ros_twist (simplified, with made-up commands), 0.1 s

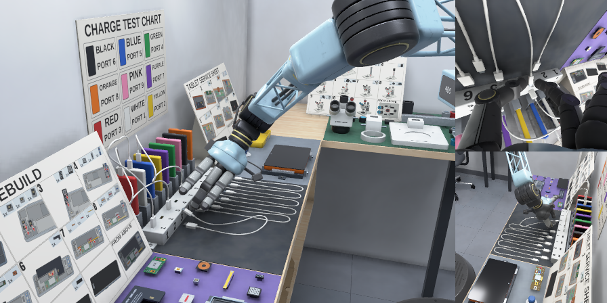R 788 66 54, 53 39 -75, -1 89 46, 14, tips 0 -20 175, 30 124 157, 0 17 178, -30 124 157. Base. Camera 640 1054 574, 7 -93 -36, -100 -8 1

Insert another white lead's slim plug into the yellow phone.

twist: {linear: {x: -0.002, y: -0.009, z: -0.003}, angular: {x: 0.29, y: -0.11, z: 0.25}}
gripper: {position: 0.017}
thumb: {thumb_x: 0.000, thumb_y: 0.000, thumb_z: 0.000}
index: {index_x: 0.000, index_y: 0.000, index_z: 0.000}
middle: {middle_x: 0.000, middle_y: 0.000, middle_z: 0.000}
ring: {ring_x: 0.000, ring_y: 0.000, ring_z: 0.000}
cmd_vel: {linear: {x: 0.000, y: 0.000}, angular: {z: 0.00}}
